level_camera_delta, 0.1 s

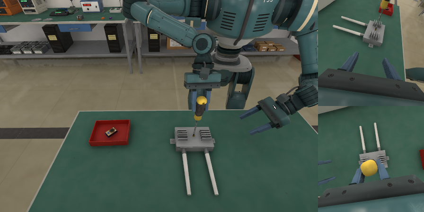R 139 392 406, 1 92 -40, -100 -1 -5, 33. L 342 488 408, -78 62 -6, -8 0 100, 70. Base. Camera 591, -1 69 73, 100 1 0

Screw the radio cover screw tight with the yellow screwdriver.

R501503499500529500467 L500500500 B500500500
